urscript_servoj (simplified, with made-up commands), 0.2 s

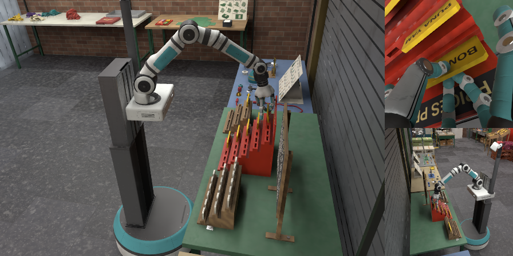R joints -8 38 87 -6 42 17, 723 73 279, 25 -4 -97, 96 -9 25, 5, tips 0 -10 146, 90 -29 145, 6 8 146, -7 8 147, -98 -32 141. Torso joints 796. Base. Camera 569 -1501 1144, -15 83 -54, 99 15 -5
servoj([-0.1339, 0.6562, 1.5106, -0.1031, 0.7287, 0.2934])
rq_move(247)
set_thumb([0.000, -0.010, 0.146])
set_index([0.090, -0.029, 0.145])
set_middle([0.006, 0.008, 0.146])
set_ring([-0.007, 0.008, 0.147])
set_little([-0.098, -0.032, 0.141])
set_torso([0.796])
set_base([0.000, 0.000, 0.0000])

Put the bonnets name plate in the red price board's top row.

servoj([-0.1429, 0.6287, 1.5936, -0.1626, 0.5877, 0.3549])
rq_move(255)
set_thumb([0.000, 0.003, 0.138])
set_middle([-0.001, -0.002, 0.139])
set_ring([0.001, -0.001, 0.139])
set_little([-0.100, -0.033, 0.140])
set_base([0.000, 0.000, -0.0003])
